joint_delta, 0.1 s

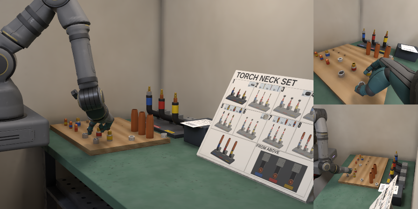R joints 15 36 -23 134 88 65 -110, 353 -22 61, -13 63 -76, 98 19 -1, 23, tips 13 15 105, 13 64 106, 5 37 62. Torso joints 571. Base. Camera -169 -1265 396, 51 84 -18, 86 -52 1

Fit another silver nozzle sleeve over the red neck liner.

R508531509491517500475499t500499500i500500500m500500499
